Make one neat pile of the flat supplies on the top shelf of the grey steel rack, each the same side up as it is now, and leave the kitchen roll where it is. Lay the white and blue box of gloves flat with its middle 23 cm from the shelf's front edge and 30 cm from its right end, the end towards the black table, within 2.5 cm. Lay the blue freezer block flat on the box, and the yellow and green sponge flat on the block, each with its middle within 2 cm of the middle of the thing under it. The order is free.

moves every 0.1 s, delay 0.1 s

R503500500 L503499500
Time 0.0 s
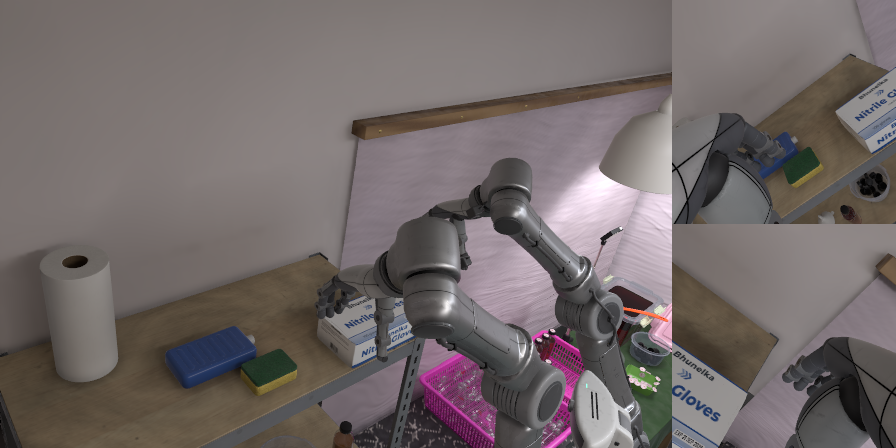C529 R575652509500600500438500578104t509490633i525612635m507613635r489613631e653665485 L527641425500600500563500422104t509510633i525388635m506387635r489387631e595656416

R503497499e498498500 L503496500e498498501
R503490499e498491500 L502489500e498491501
R503481499e496484499 L502482499e498483500
R502476499e492483497 L503477499e497479499
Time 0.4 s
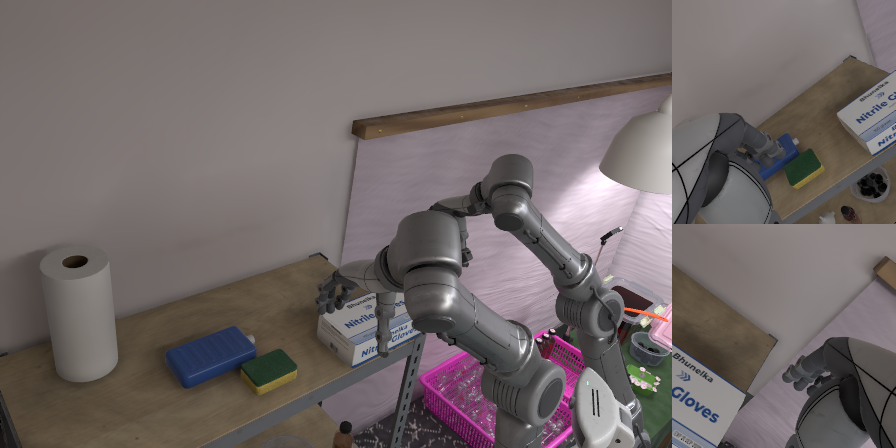C529 R575649509500600500437500578104t509490633i525612635m507613635r489613631e653663485 L527638425500600500563500422104t509510633i525388635m506387635r489387631e594654415

R502476500e491483497 L503476499e497479499
R503480500e501478502 L502479499e500479502
R503487500e507481505 L502486500e502484504
Re504492503
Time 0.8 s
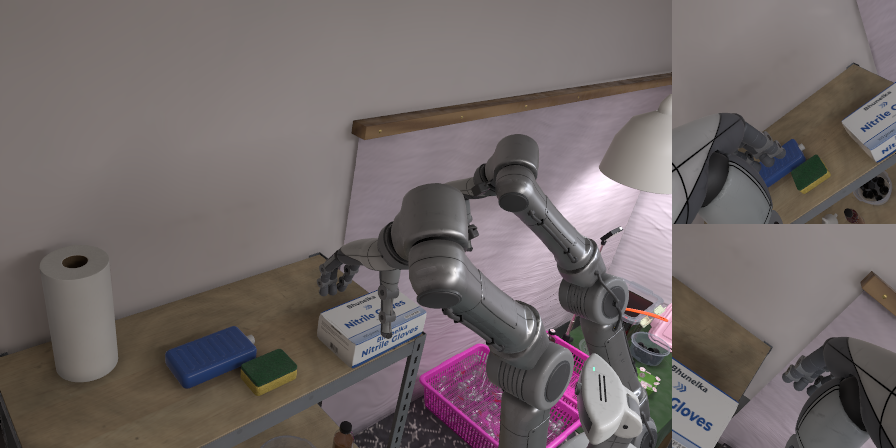C529 R575640509500600500438500578104t509490633i525612635m507613635r489613631e653652485 L526629424500600500563500422104t509510633i525388635m506387635r489387631e595643416

hold
hold
hold
hold
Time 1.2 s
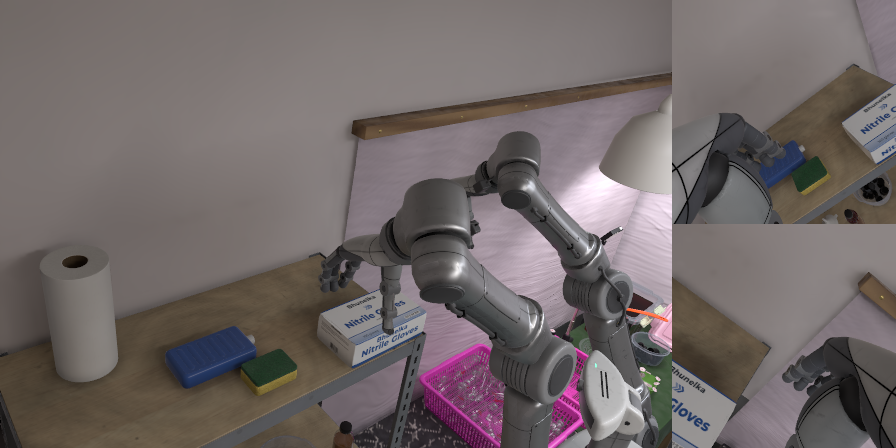C529 R575640510500600500437500578104t509490633i525612635m507613635r489613631e653652485 L527629425500600500563500422104t509510633i525388635m506387635r489387631e595643416

L500498500499499502500
L497496502498498504500
L492494505497496506500
L487493507496494508500
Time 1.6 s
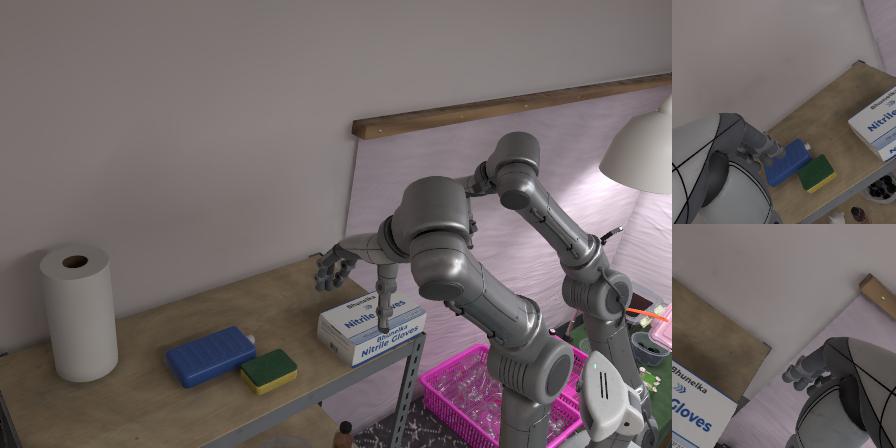C529 R575639509500600500437500578104t509490633i525612635m507613635r489613631e653652485 L524628425497600498564500423104t509510633i525388635m506387635r489387631e594643416

L482492508495493511500
L478491508494492512500
L477490508493492513500
L477490508493492513500
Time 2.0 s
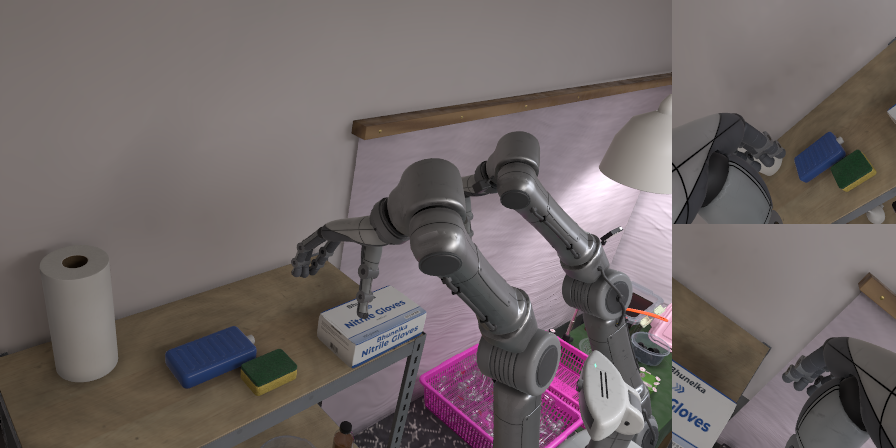C529 R575640510500600500438500578104t509490633i525612635m507613635r489613631e653652485 L513624428480597486573505432104t509510633i525388635m506387635r489387631e590645422

L479488508493492514500
L480487509493493514500
L480486509492494514500
L480486508492494514500
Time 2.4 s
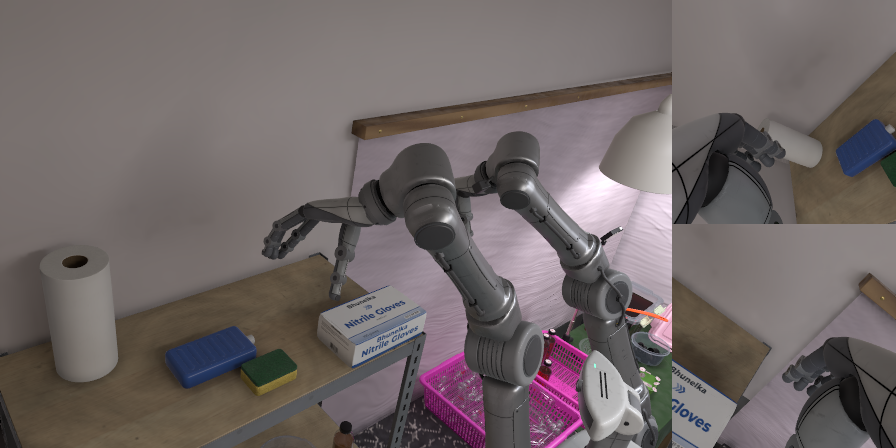C529 R575639509500600500437500578104t509490633i525612635m507613635r489613631e653652485 L503620431466591474578511438104t509510633i525388635m506387635r489387631e588646426

L480486508493494514500
R502500499 L481485508493494514500
L482484508492494514500
L482483508491495514500
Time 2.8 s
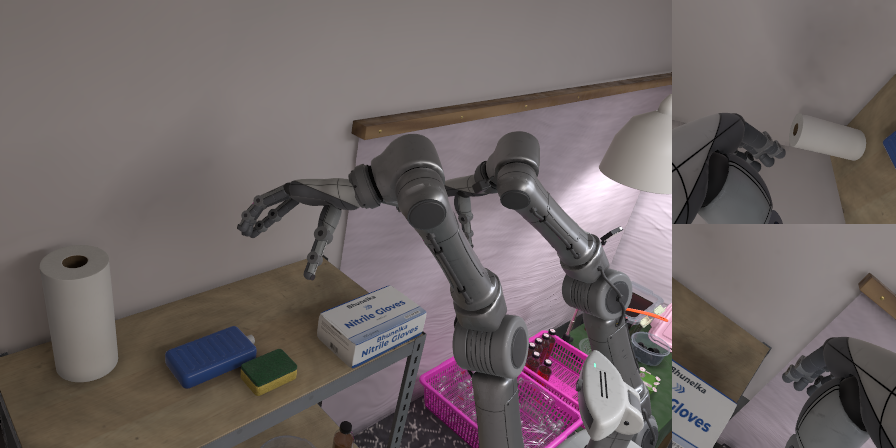C529 R575640509500600500437500578104t509490633i525612635m507613635r489613631e653652485 L493613434453579460580520444104t509510633i525388635m506387635r489387631e584648431

L483483508492495514500
L484483509492495514500
L485483509491496514500e490506507
L486483509491496513500e489506505
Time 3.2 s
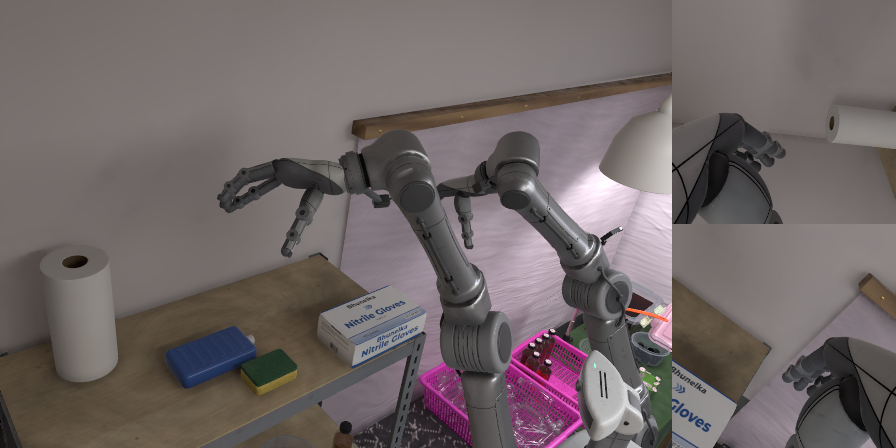C529 R575639510500600500437500578104t509490633i525612635m507613635r489613631e653652485 L483605437441560445579529447104t509510633i525388635m506387635r489387631e579651436

L486482509491496514500e489506507
L486482509491496514500e489507508
L488482509491497514500
L489482509491497513500
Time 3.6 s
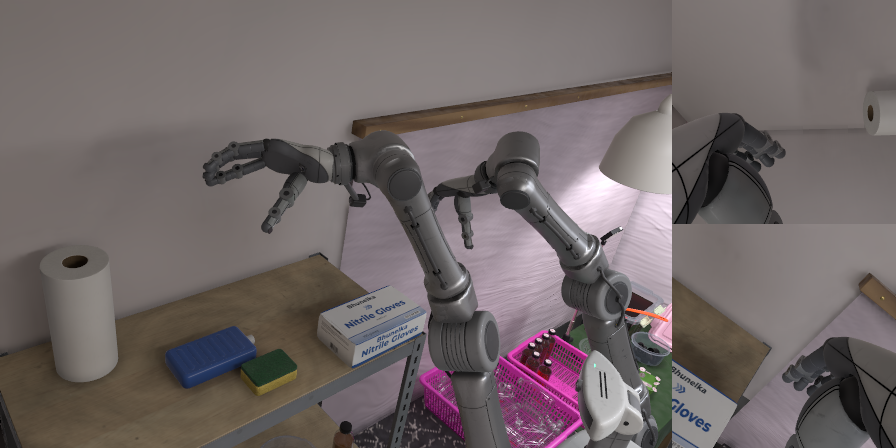C529 R575639509500600500437500578104t509490633i525612635m507613635r489613631e653652485 L475597440435539435576537447104t509510633i525388635m506387635r489387631e574654438

L490482510490497513500
L490482509490497514500
L491482508490497514500
L492482508490497513500
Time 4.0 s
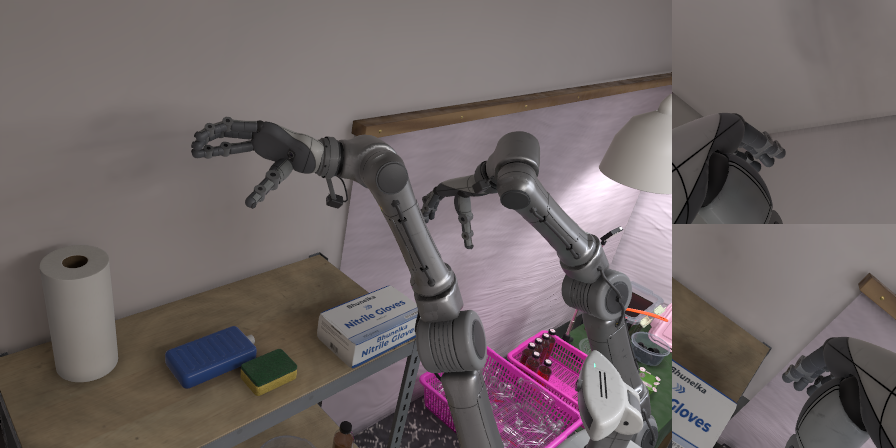C529 R575639509500600500437500578104t509490633i525612635m507613635r489613631e653652485 L469588444433516427571543444104t509510633i525388635m506387635r489387631e570656440

L492482507490497513500
L493483506490497513500
L495484506490497512500e485511507
L497483506490497512500e485512509
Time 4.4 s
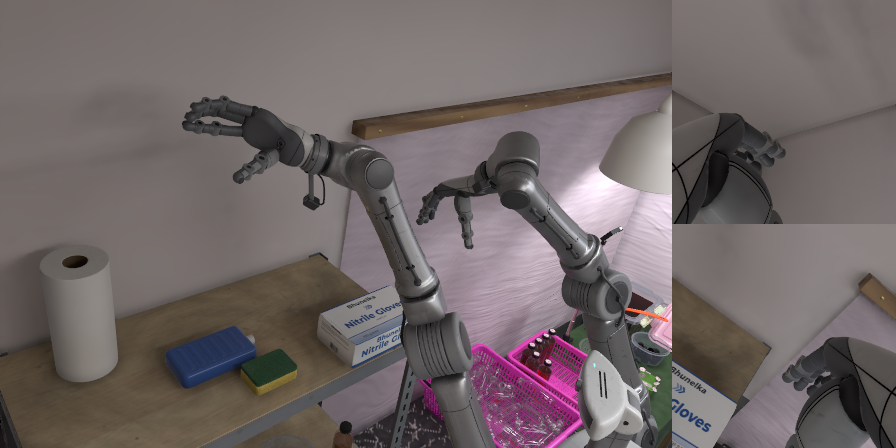C529 R575639509500600500437500578104t509490633i525612635m507613635r489613631e653652485 L466581447435496424566546441104t509510633i525388635m506387635r489387631e565658438

L497483507489497513500e485512508
L498483505489497513500e484512505
L499484504489497512500e485510503
L500485502489497512500e488508501
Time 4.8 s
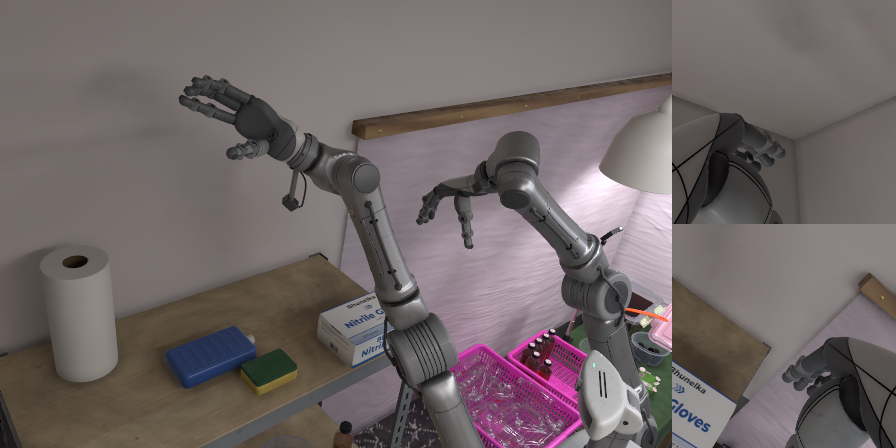C529 R575639510500600500438500578104t509490633i525612635m507613635r489613631e653652485 L463573450442473424561547437104t509510633i525388635m506387635r489387631e559662441

L501485500490497513500e489507500
L503485500490497512500e489507500
L504485501489496512500e490506500
L505486500489496512500e490506499
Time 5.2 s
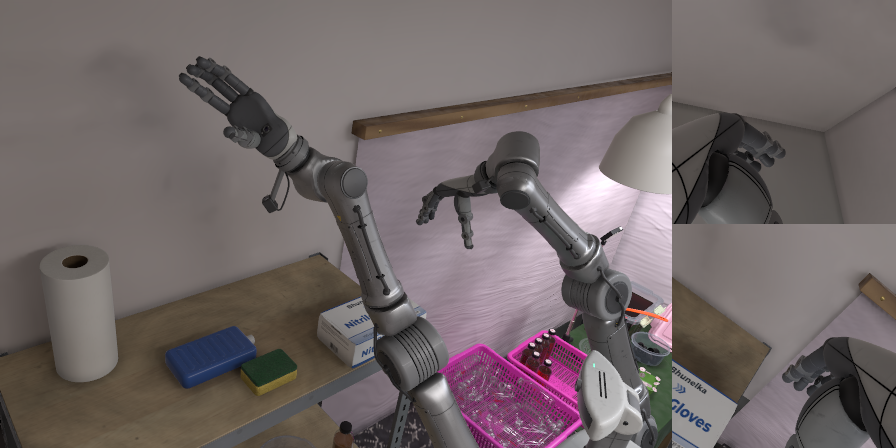C529 R575639509500600500437500578104t509490633i525612635m507613635r489613631e653652485 L463566451452452427556547432104t509510633i525388635m506387635r489387631e555665440

L506487500489496511500e490507498
L506488499489496511500e490506497
L507488497489496512500
L508488497489496512500
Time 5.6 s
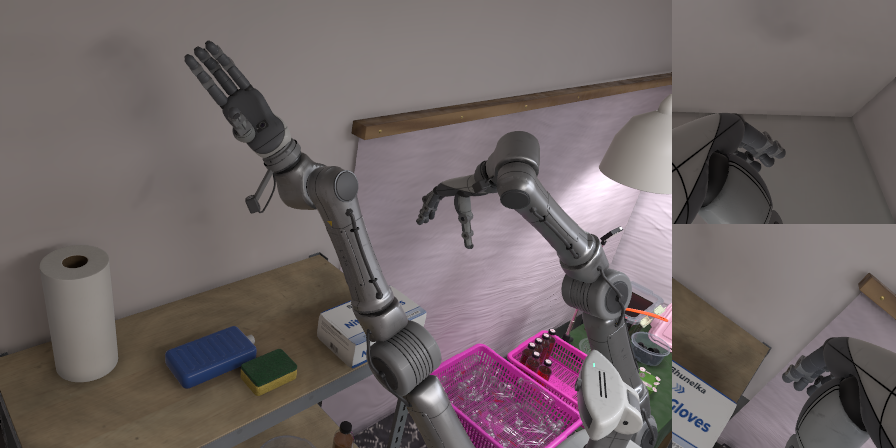C529 R575639510500600500438500578104t509490633i525612635m507613635r489613631e653652485 L464560452465433434553544428104t509510633i525388635m506387635r489387631e551667439

L510489496490496511500
L511490496490495511500
L512491497489495511500
L512492496489495511500e484510494
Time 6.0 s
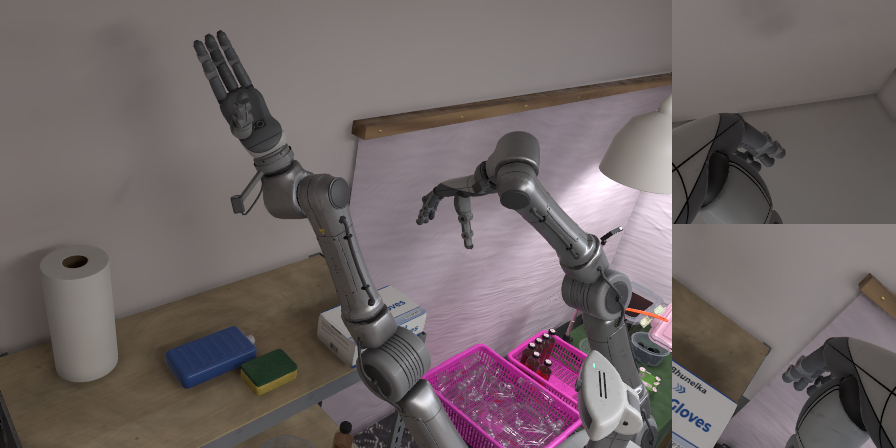C529 R575639509500600500437500578104t509490633i525612635m507613635r489613631e653652485 L467554451481419444551540424104t509510633i525388635m506387635r489387631e547669438

L512493495489495510500e482511490
L511494497489496510500e486508490
L514494494490496511500e490506491
L516495493490495512500e491505492
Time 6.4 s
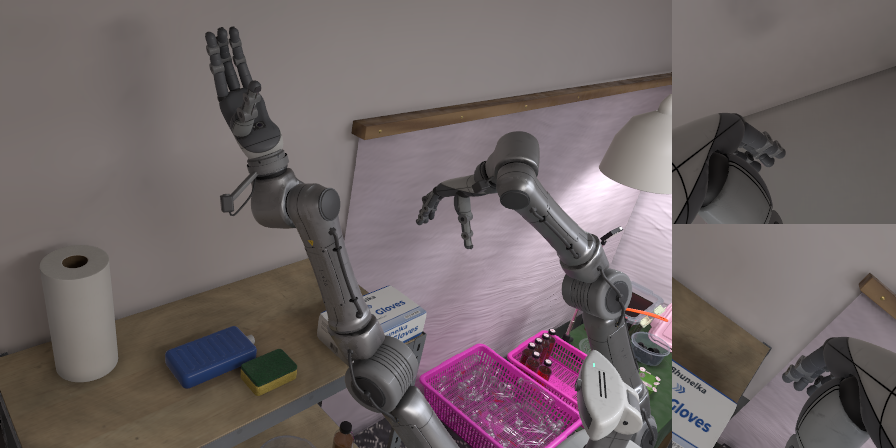C529 R575639509500600500438500578104t509490633i525612635m507613635r489613631e653652485 L471551451496409458551535421104t509510633i525388635m506387635r489387631e542672434

L516497495489495512500
L515498495489495511500
L514499496490495509500
L513500496492496508500
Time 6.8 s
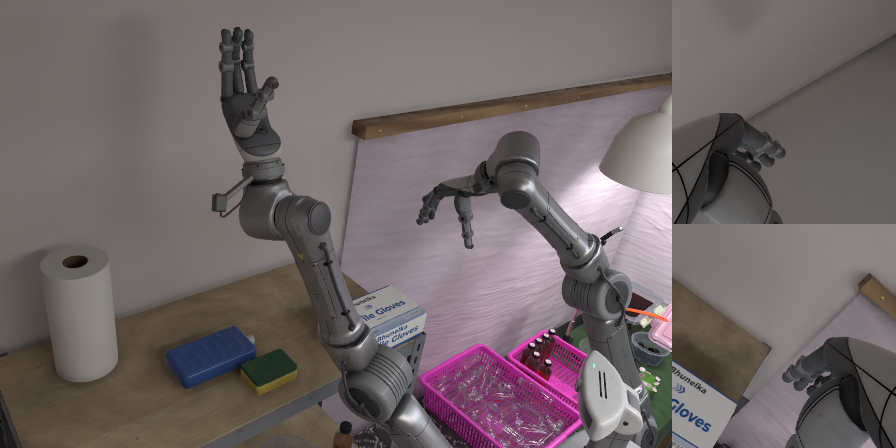C529 R575639509500600500437500578104t509490633i525612635m507613635r489613631e653652485 L477549450514405474552530420104t509510633i525388635m506387635r489387631e540673430

L511500497494498506500
L508500497497499504500
L506500498499499503500
hold
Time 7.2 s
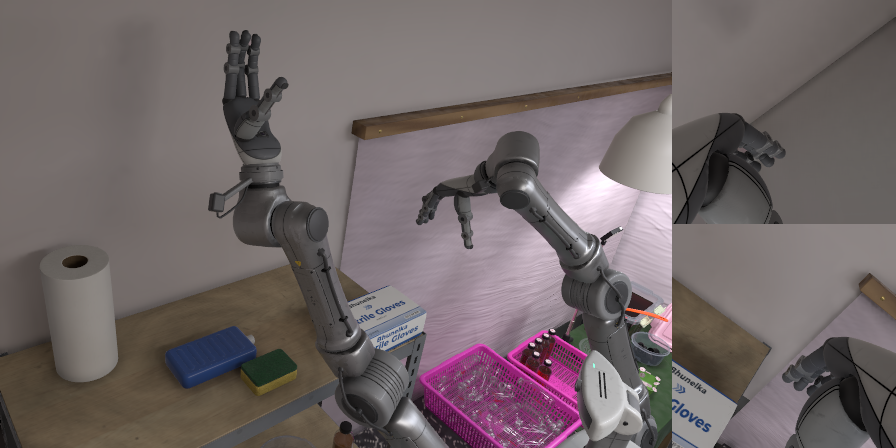C529 R575639509500600500437500578104t509490633i525612635m507613635r489613631e653652485 L479549450521404481552527419104t509510633i525388635m506387635r489387631e538674427

hold
hold
hold
hold
L506501498498499501500
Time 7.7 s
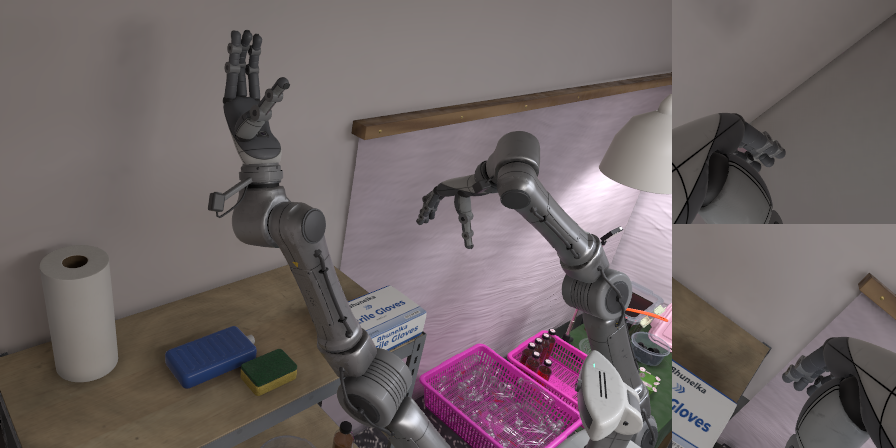C529 R575639509500600500437500578104t509490633i525612635m507613635r489613631e653652485 L480549450522404482552528419104t509510633i525388635m506387635r489387631e539673426

L508501498496499503500
L509502498495498505500
L512502496493497507500
L514504496491496509500
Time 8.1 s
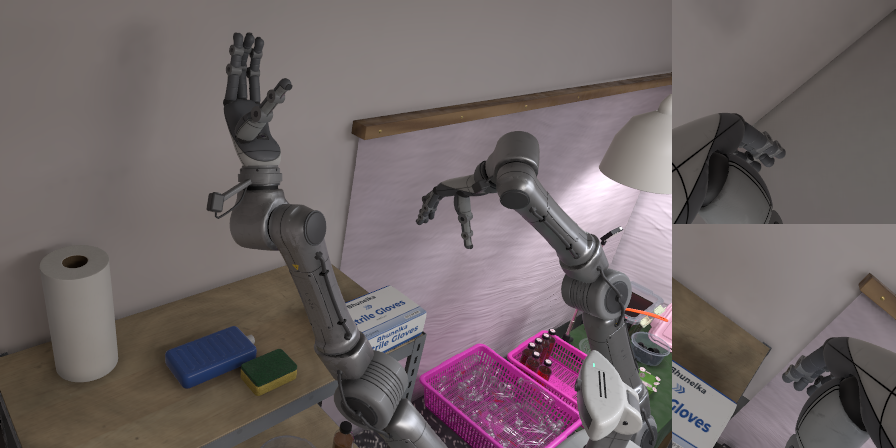C529 R575639509500600500437500578104t509490633i525612635m507613635r489613631e653652485 L481550450526404487553526419104t509510633i525388635m506387635r489387631e537674425

L515507495490496510500
L515509495489495511500
L514511496488495512500
L514512495488496512500
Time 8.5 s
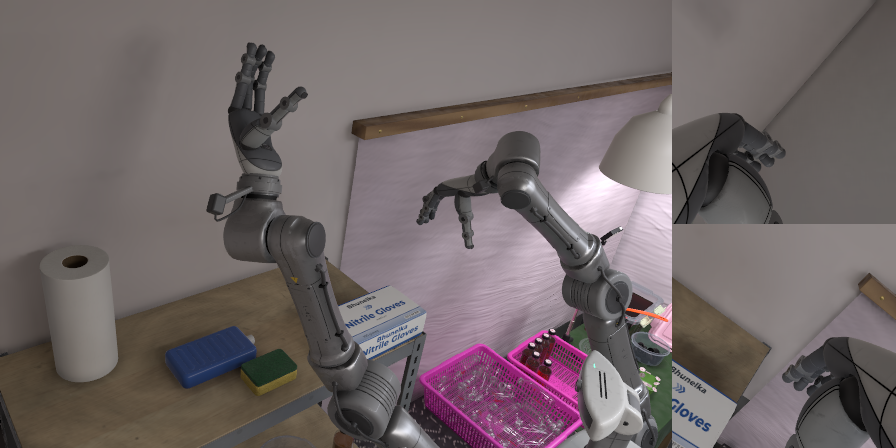C529 R575639509500600500437500578104t509490633i525612635m507613635r489613631e653652485 L486553449539408503555520419104t509510633i525388635m506387635r489387631e535676422

L514513496489497511500
L514515496489497511500
L514517496488497512500
L513519495488497512500
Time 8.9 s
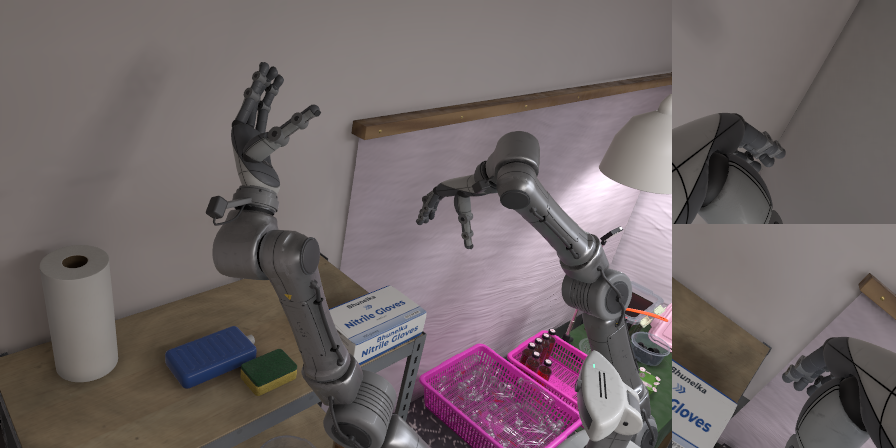C529 R575639509500600500437500578104t509490633i525612635m507613635r489613631e653652485 L491559448552417521556515419104t509510633i525388635m506387635r489387631e533677416

L514521494488497512500
L513523494488497512500
L513524495489498513500
L512525494489499513500
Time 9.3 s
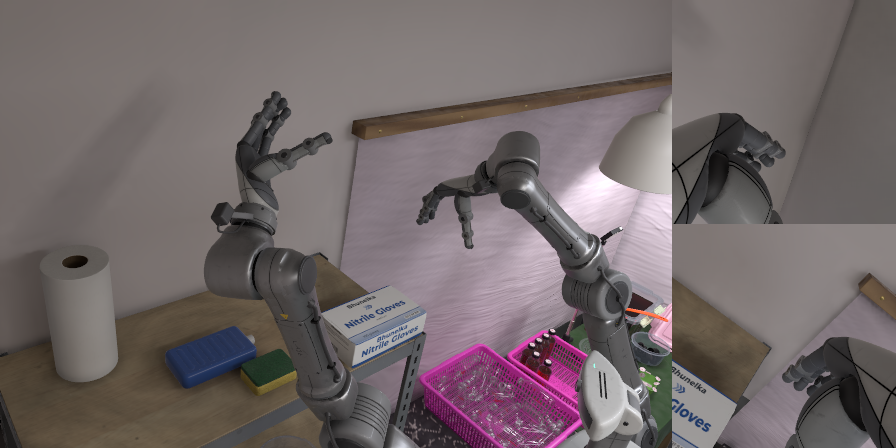C529 R575639509500600500437500578104t509490633i525612635m507613635r489613631e653652485 L496570447565435539558508419104t509510633i525388635m506387635r489387631e530679410

L512526494488499512500
L513528493488499512500
L513529494488500513500
L511530493488501513500
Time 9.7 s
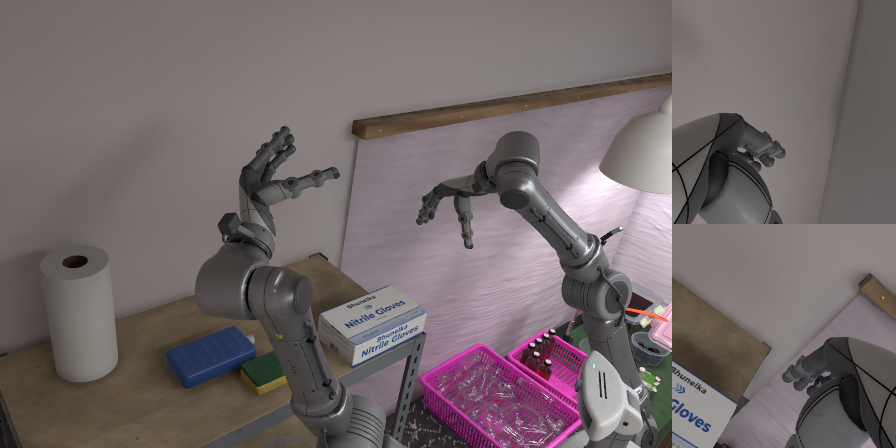C529 R575639509500600500437500578104t509490633i525612635m507613635r489613631e653652485 L500581445572452549558504419104t509510633i525388635m506387635r489387631e529681406

L511530492488501513500
L511530492488500513500
L511530492488501513500
L510531492488501513500
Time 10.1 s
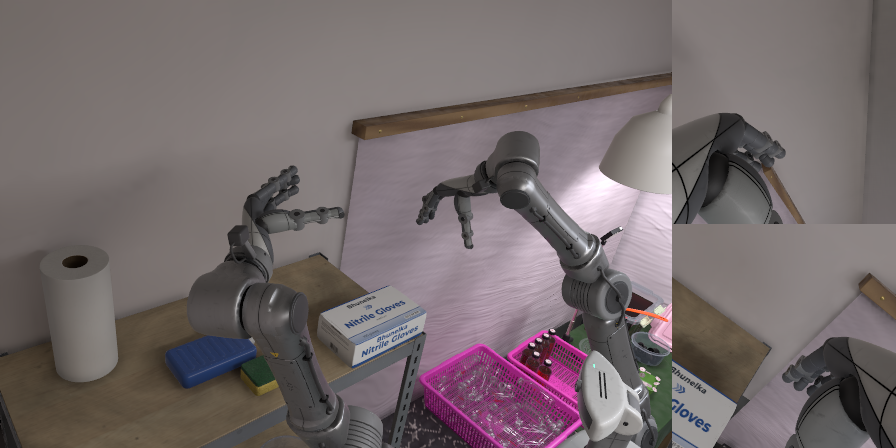C529 R575639509500600500437500578104t509490633i525612635m507613635r489613631e653652485 L503595443579475556557500418104t509510633i525388635m506387635r489387631e528682402

L509531492488501513500
L509530492488502513500
L508529492488502513500e503496490
L507528493488501513500e503497487
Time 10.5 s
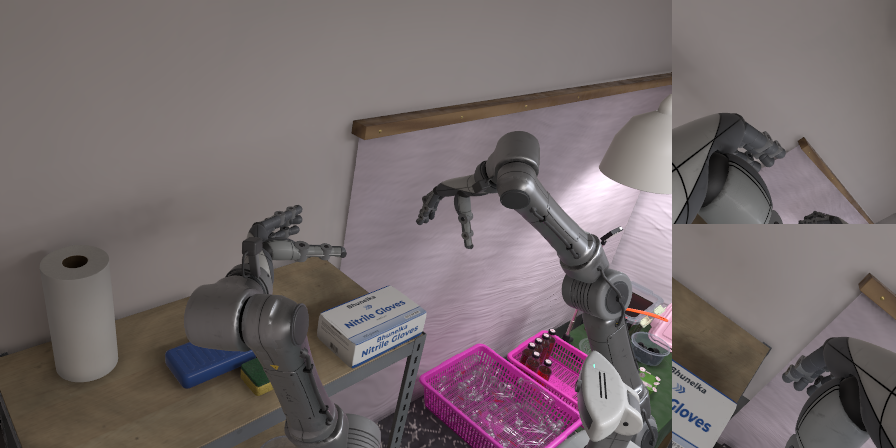C529 R575639509500600500437500578104t509490633i525612635m507613635r489613631e653652485 L506610439583500556556494417104t509510633i525388635m506387635r489387631e528683399

L507527493488501513500e505496482
L506525494488501513500e508493477
L504524495489501512500e512490477
L501522497489500511500e515486481
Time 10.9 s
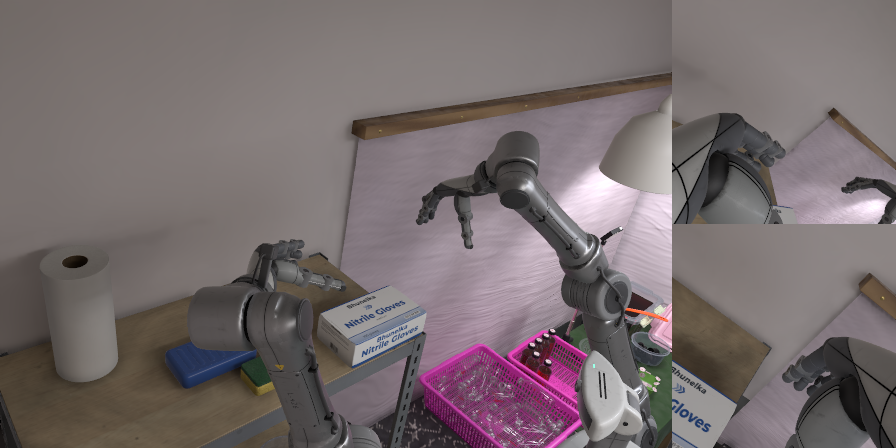C529 R575639509500600500437500578104t509490633i525612635m507613635r489613631e653652485 L507623437581525553556489418104t509510633i525388635m506387635r489387631e530682391

L499521499489499512500e517483486
L497520503489498512500e517482493
L496519504490498512500e516484499
L494518506490497512500e512486504
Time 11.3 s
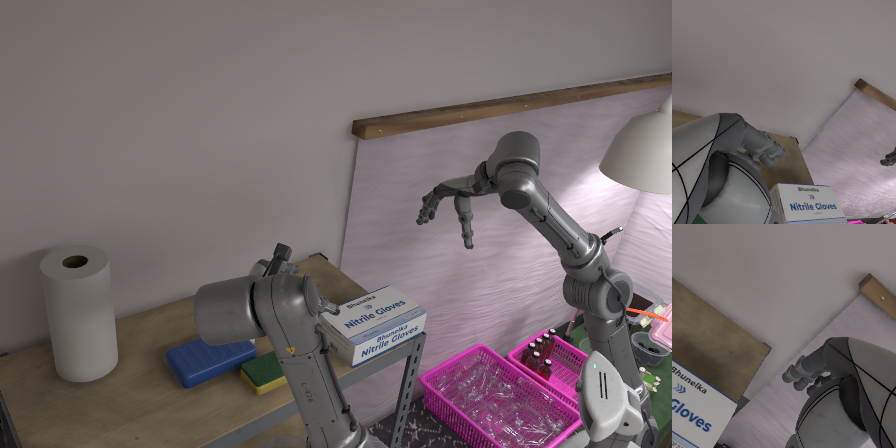C529 R575639509500600500438500578104t509490633i525612635m507613635r489613631e653652485 L506633436576546547558486420104t509510633i525388635m506387635r489387631e537675384

L491518508489497513500e507491508
L489517510489497513500e503495511
L488517513490497513500e499499509
L487518515491497514500e498500508
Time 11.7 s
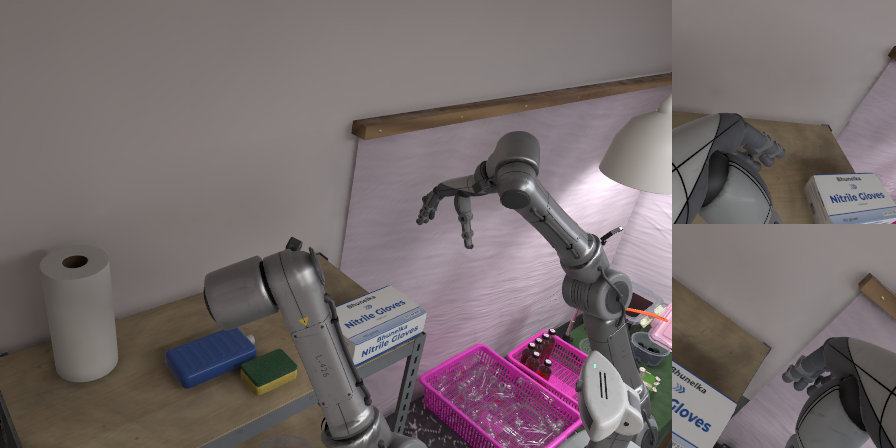C529 R575639509500600500437500578104t509490633i525612635m507613635r489613631e653652485 L501642438564565541564484425104t509510633i525388635m506387635r489387631e540671386

L485519516491497514500e498501508
L483519517491498514500e496502509
L482521519491499515500e494504508
L481523521491499515500
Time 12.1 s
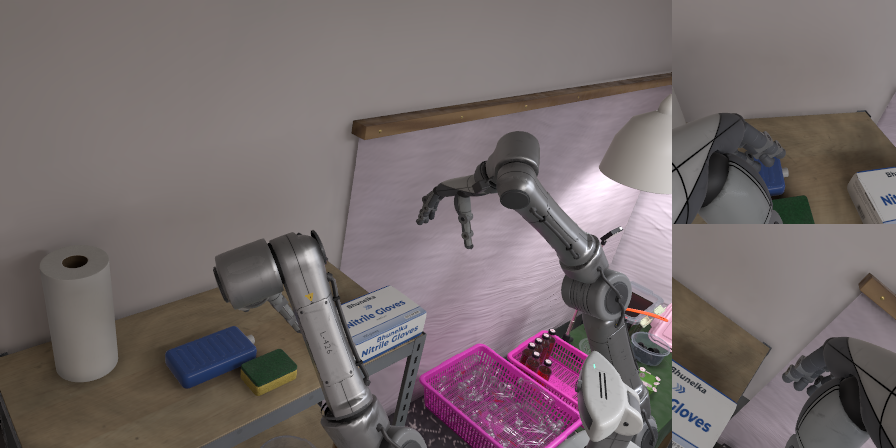C529 R575639509500600500437500578104t509490633i525612635m507613635r489613631e653652485 L492651445548582532569487429104t509510633i525388635m506387635r489387631e539671389

L480525521492500515500
L479526521492501515500
L479529521492502514500
L479532522493503514500
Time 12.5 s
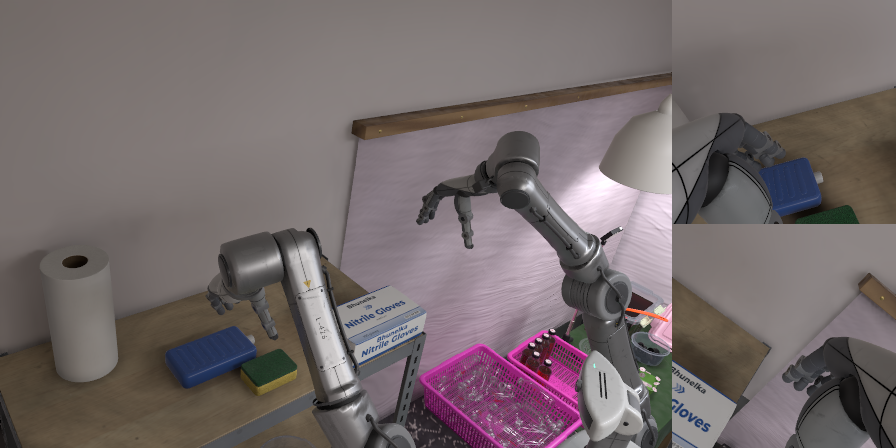C529 R575639510500600500438500578104t509490633i525612635m507613635r489613631e653652485 L481662453529594519571492430104t509510633i525388635m506387635r489387631e536675391

L479534522493504514500
L482533520494504513500
L486531517495505511500
L490526513496505508500
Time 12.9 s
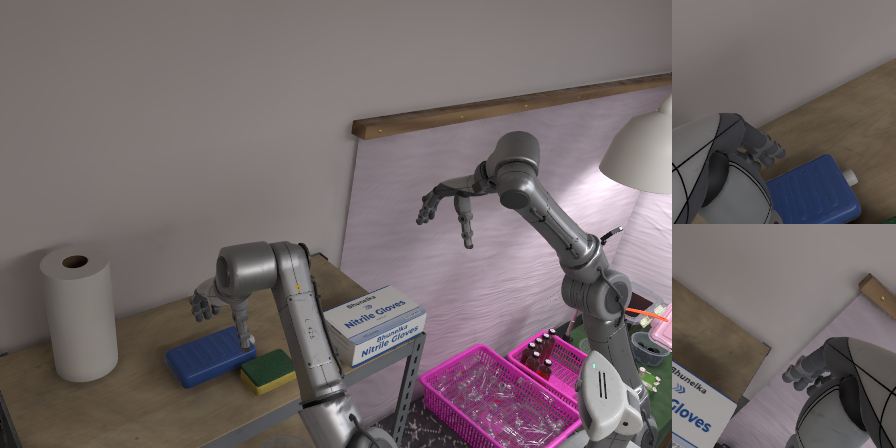C529 R575639509500600500437500578104t509490633i525612635m507613635r489613631e653652485 L470677462511599507568497427104t509510633i525388635m506387635r489387631e531680391

L493520510497504507500
L496513507498502505500
L499508504499501503500
L501503502
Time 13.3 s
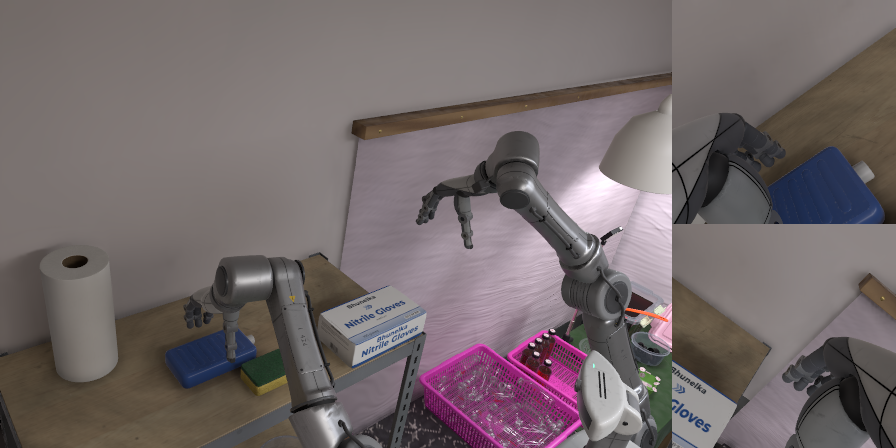C529 R575639509500600500437500578104t509490633i525612635m507613635r489613631e653652485 L465687466501600500564500423104t509510633i525388635m506387635r489387631e528684391

hold
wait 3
L503498499
L505498499
hold
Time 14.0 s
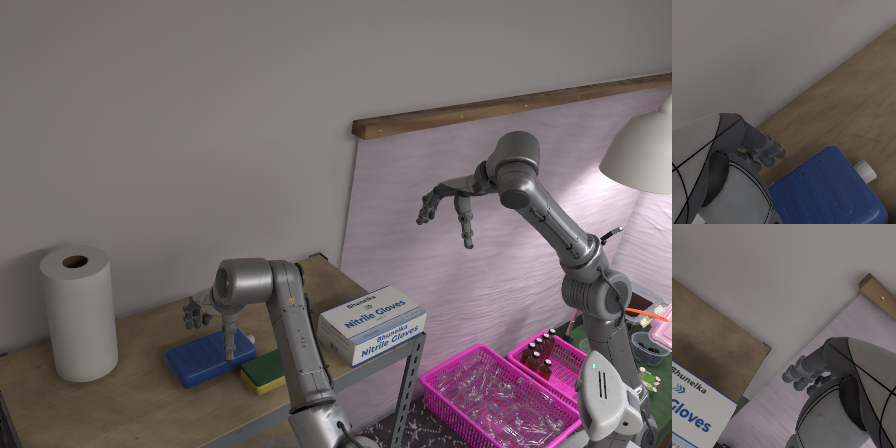C529 R575639509500600500437500578104t509490633i525612635m507613635r489613631e653652485 L464688467500600500563500423104t509510633i525388635m506387635r489387631e528685390

hold
L503498500
hold
hold
L503503500
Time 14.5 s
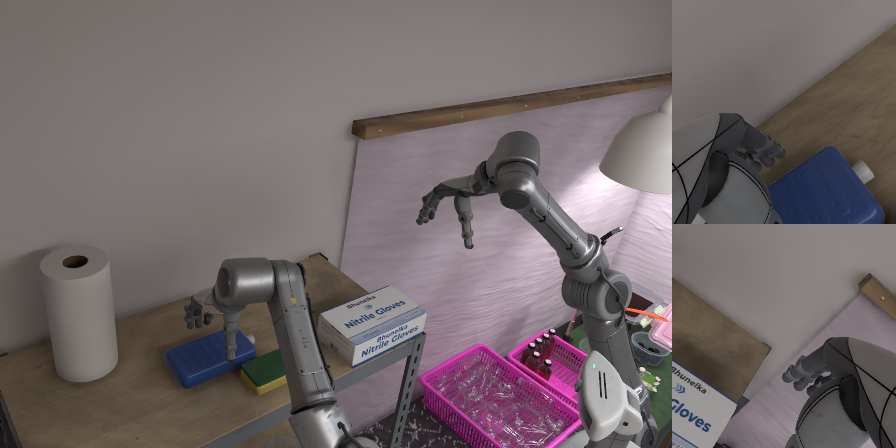C529 R575639509500600500437500578104t509490633i525612635m507613635r489613631e653652485 L465688467500600500563500423104t509510633i525388635m506387635r489387631e528684390

L503507500
L502512500
L502516500e497505494
L502515500e498504494
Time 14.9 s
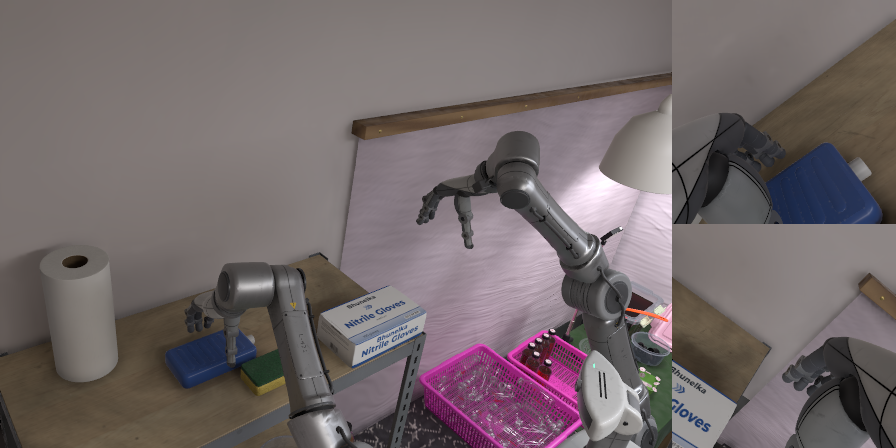C529 R575639509500600500437500578104t509490633i525612635m507613635r489613631e653652485 L465692467500600500563500423104t509510633i525388635m506387635r489387631e527687387

L503512500
L503508500
L503504500
hold
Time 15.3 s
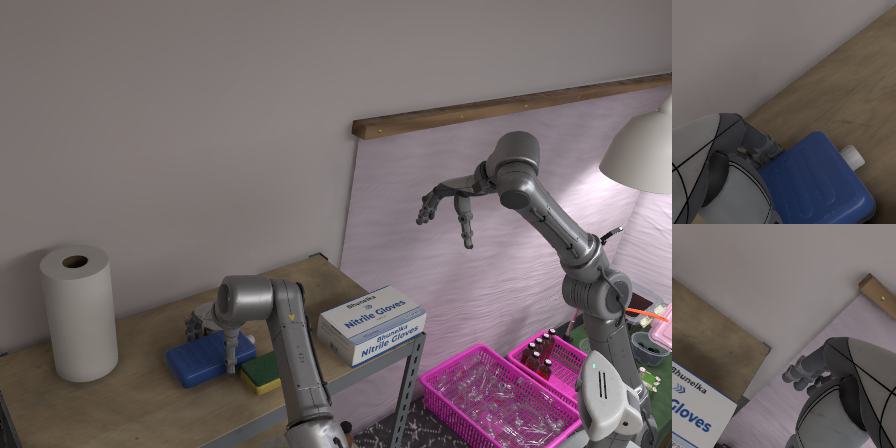C529 R575639509500600500437500578104t509490633i525612635m507613635r489613631e653652485 L465697467500600500563500423104t509510633i525388635m506387635r489387631e527688385

hold
L502499499
hold
Lt500498500i500502500m500502500r500502500
Lt501495501i500505501m500505500r500505500
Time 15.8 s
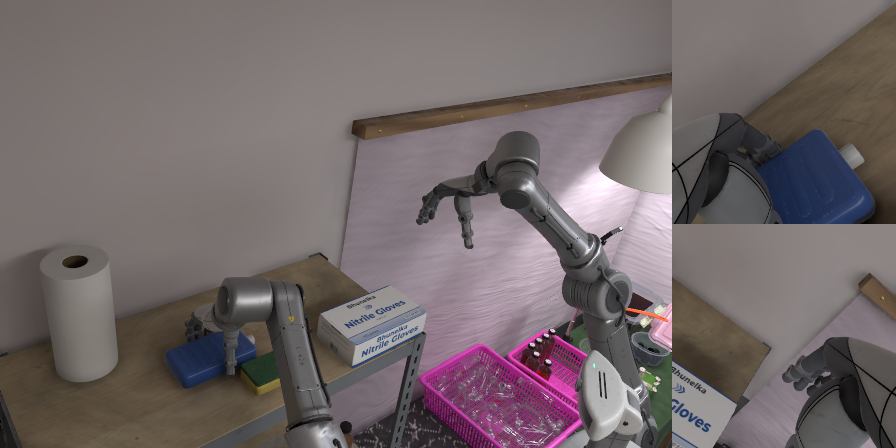C529 R575639509500600500437500578104t509490633i525612635m507613635r489613631e653652485 L465698467500600500563500423104t509510633i525388635m506387635r489387631e527688385

Lt501492500i500508500m500508500r500508500
Lm500510500r500510500
Lt501496500i500499500m500505500r500505500
Lt501496500m500501500r500504500
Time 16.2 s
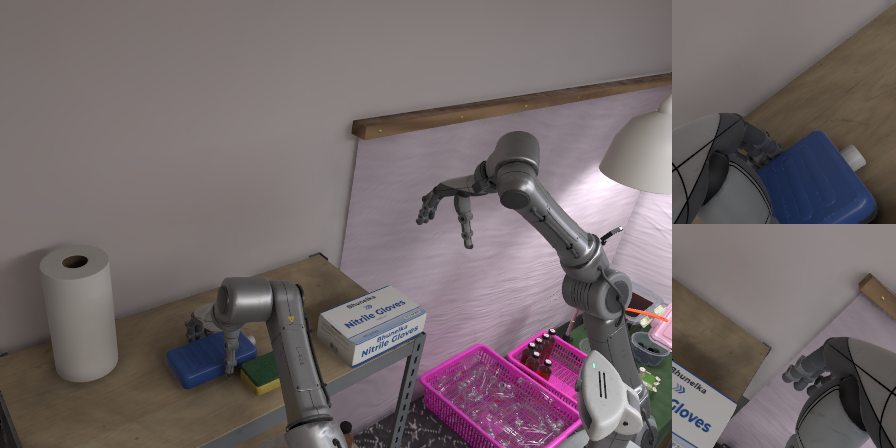C529 R575639509500600500437500578104t509490633i525612635m507613635r489613631e653652485 L465698467500600500563500423090t510502633i525396635m506396635r489396631e527688385

Lt500487501i500507501m500502500r500501500
Lt501476501i499516501m500505500r500503500
Lt501468500i499520501m500509500r500505501
L503495500t501470500i499516501
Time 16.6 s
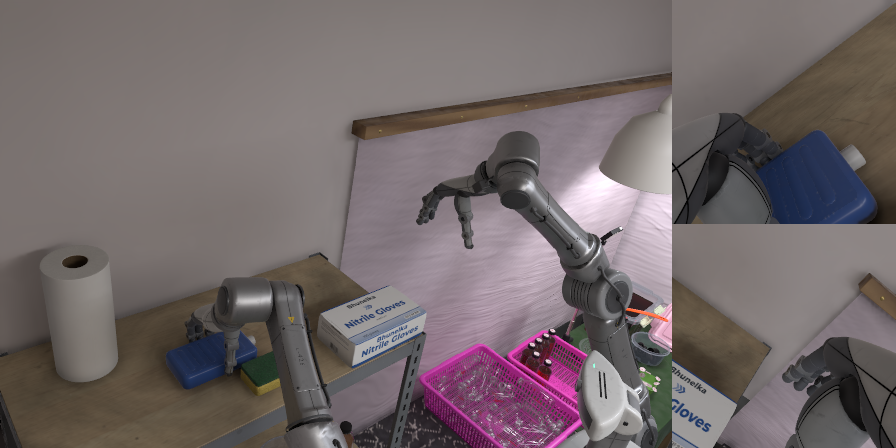C529 R575639509500600500437500578104t509490633i525612635m507613635r489613631e653652485 L465698467500600500563500423087t510500634i525397636m506396635r489396631e527688385

L503491500t501472500m500510500
L503485500t501473500i499515501
L503482499t501474500m500509500r500504500
L504483499t501474500i499514501
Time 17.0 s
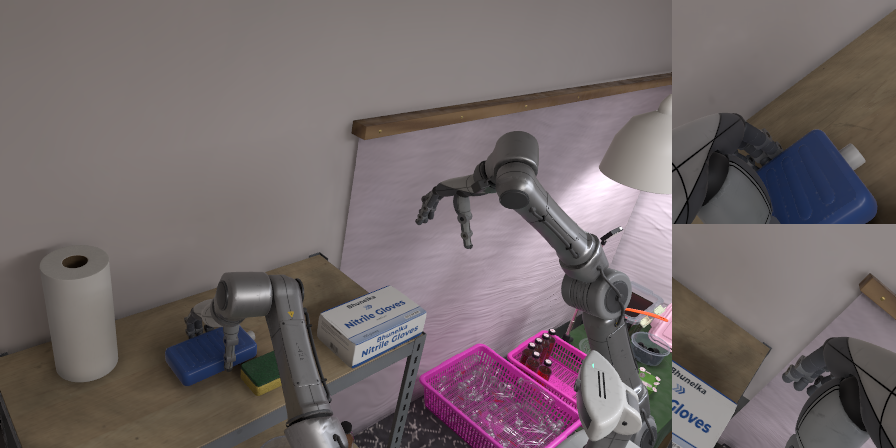C529 R574639509500600500437500578104t509490633i525612635m507613635r489613631e654652485 L465694467500600500563500423086t510500634i525397636m507397635r489396632e527687386

L504487500t501473500
L503492500t501473499
Lt500473499
Lt500473499
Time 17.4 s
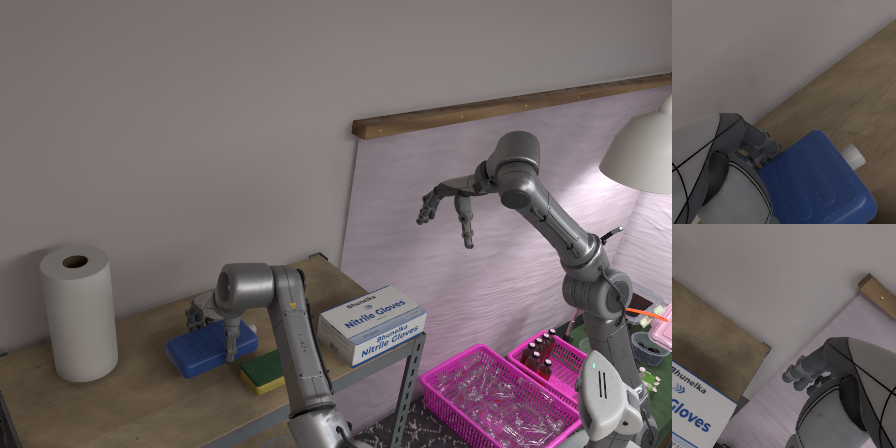C529 R575639509500600500437500578104t509490633i525612635m507613635r489613631e654652485 L465690467500600500563500423086t510500634i525397636m507397635r489396631e528685389

Lt500474500
L503497499t500476500i500513501m500508500
L503493496t500477500
L501489492t500477500i499512501
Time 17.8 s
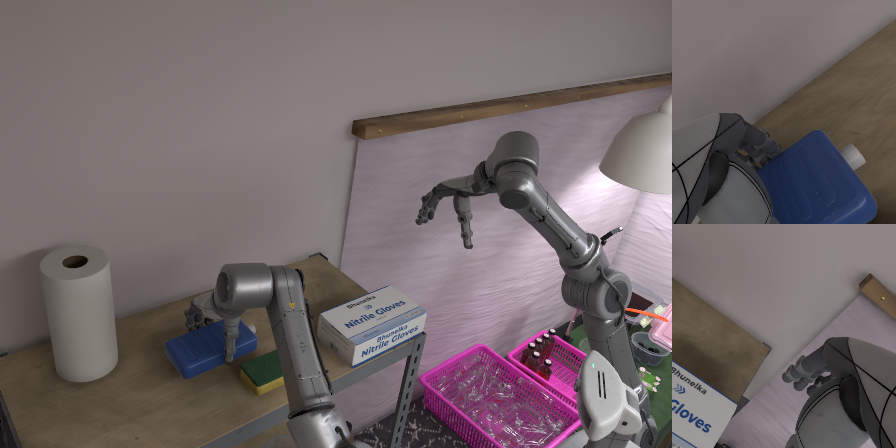C529 R574639509500600500437500578104t509490633i525612635m507613635r489613631e654652485 L465690467500600500563500423087t510500634i525397636m507397635r489396631e528685389

L496483487t500477500i499512501
L490479481t500477500m500507500
L484482474t500478500
L481490469t500478500e501497507
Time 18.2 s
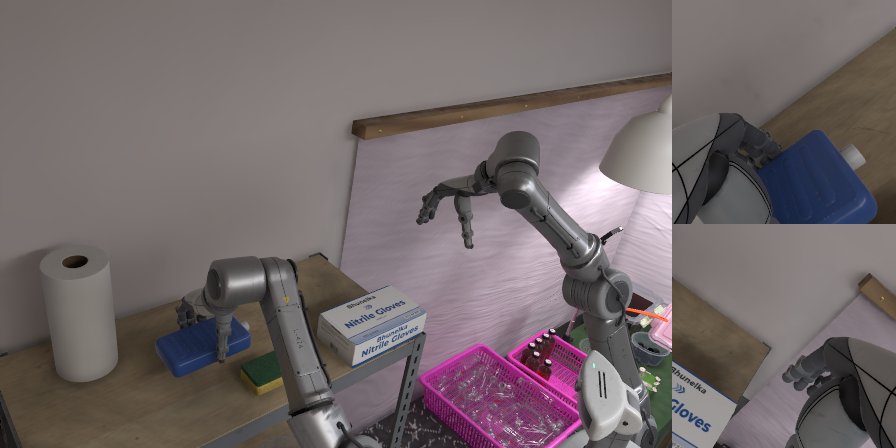C529 R575639509500600500437500578104t509490633i525612635m507613635r489613631e654652485 L461684461500600500563500422087t510500634i525397636m507397635r489396631e528684390

L482504471t500478500e499503498
L486515476t499478500i499511501e496509490
L492521484t499478500
L498521492500501501500t499479500
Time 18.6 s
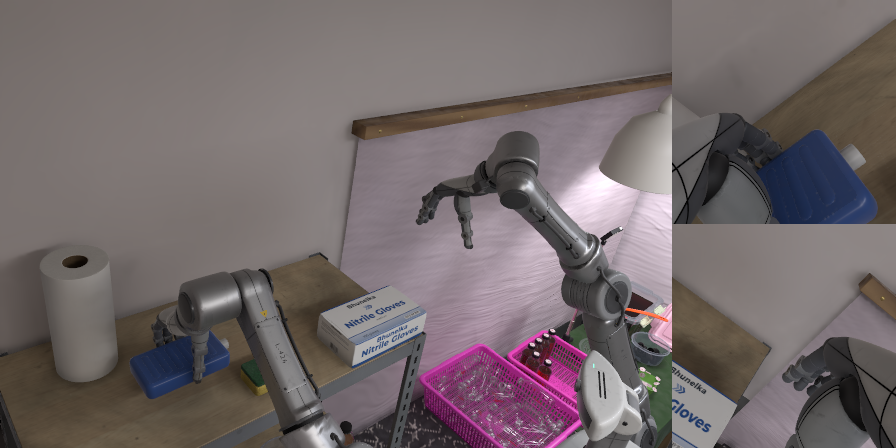C529 R575639509500600500437500578104t509490633i525612635m507613635r489613631e653652485 L453688449500600500563500423087t510500634i525397636m507397635r489396631e528685388

L502517497t499479500
L503513500500500500500t499479500
L504509500t499479500
L504505500t499479500
